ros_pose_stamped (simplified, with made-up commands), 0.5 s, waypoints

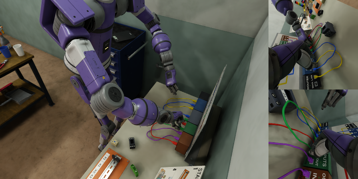R 522 -8 731, 56 3 -83, 0 100 4, 0, tips 19 38 124, 18 55 125, 6 45 63, -10 42 56. L 412 182 789, 56 15 -82, -26 97 0, 6, tips 15 -32 124, 15 -62 125, 7 -44 74, -10 -40 66. Base. Camera 562 -591 1526, -36 62 -70, 85 52 2
right_pose: {position: {x: 0.5224, y: -0.0083, z: 0.7308}, orientation: {x: 0.004, y: 0.955, z: 0.017, w: 0.295}}
right_gripper: {position: 0.0000}
right_thumb: {thumb_x: 0.0189, thumb_y: 0.0378, thumb_z: 0.1239}
right_index: {index_x: 0.0176, index_y: 0.0549, index_z: 0.1248}
right_middle: {middle_x: 0.0061, middle_y: 0.0447, middle_z: 0.0633}
right_ring: {ring_x: -0.0098, ring_y: 0.0420, ring_z: 0.0559}
left_pose: {position: {x: 0.4116, y: 0.1820, z: 0.7888}, orientation: {x: -0.123, y: 0.945, z: 0.038, w: 0.300}}
left_gripper: {position: 0.0061}
left_thumb: {thumb_x: 0.0149, thumb_y: -0.0318, thumb_z: 0.1243}
left_index: {index_x: 0.0153, index_y: -0.0623, index_z: 0.1255}
left_middle: {middle_x: 0.0065, middle_y: -0.0436, middle_z: 0.0740}
left_ring: {ring_x: -0.0098, ring_y: -0.0398, ring_z: 0.0660}
base: {forward: 0.0000, left: 0.0000, turn_left: 0.000}

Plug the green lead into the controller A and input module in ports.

right_pose: {position: {x: 0.5215, y: -0.0103, z: 0.7281}, orientation: {x: 0.007, y: 0.953, z: 0.014, w: 0.302}}
right_thumb: {thumb_x: 0.0165, thumb_y: 0.0521, thumb_z: 0.1190}
right_index: {index_x: 0.0192, index_y: 0.0408, index_z: 0.1198}
right_middle: {middle_x: 0.0061, middle_y: 0.0448, middle_z: 0.0624}
right_ring: {ring_x: -0.0108, ring_y: 0.0428, ring_z: 0.0561}
left_pose: {position: {x: 0.4127, y: 0.1819, z: 0.7877}, orientation: {x: -0.123, y: 0.945, z: 0.038, w: 0.299}}
left_thumb: {thumb_x: 0.0148, thumb_y: -0.0315, thumb_z: 0.1240}
left_index: {index_x: 0.0156, index_y: -0.0629, index_z: 0.1256}
left_middle: {middle_x: 0.0065, middle_y: -0.0436, middle_z: 0.0733}
left_ring: {ring_x: -0.0098, ring_y: -0.0397, ring_z: 0.0660}
base: {forward: 0.0004, left: -0.0001, turn_left: 0.000}
